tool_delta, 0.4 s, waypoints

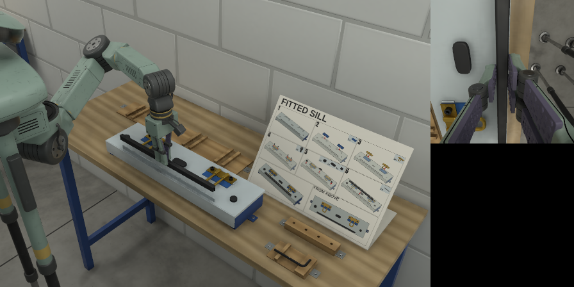R -149 850 1112, 0 100 0, -65 0 -76, 13. Base. Camera 976, 0 59 81, 100 -1 0

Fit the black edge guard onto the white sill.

R502499523500500500487 B500500500
